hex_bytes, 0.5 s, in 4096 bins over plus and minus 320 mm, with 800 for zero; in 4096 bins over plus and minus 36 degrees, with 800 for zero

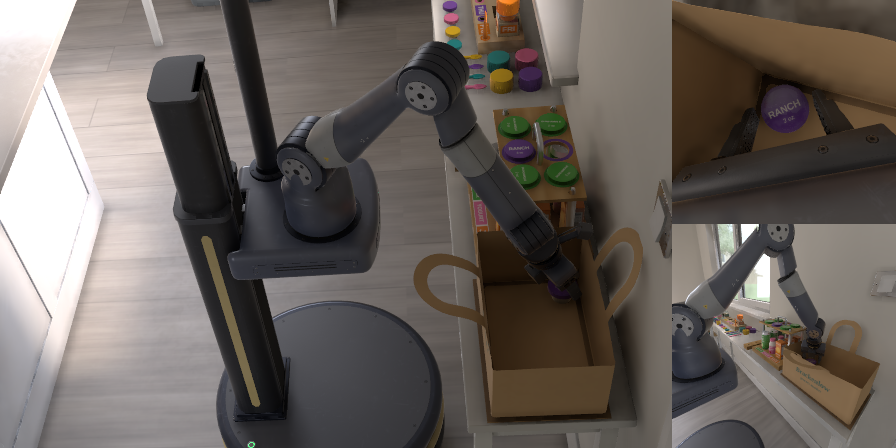R 296 1419 1175, 36 91 21, 48 1 -88, 67. Base. Camera 1468, -8 72 69, 99 11 0

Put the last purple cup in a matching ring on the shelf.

7F17F98268008008007E1800800800
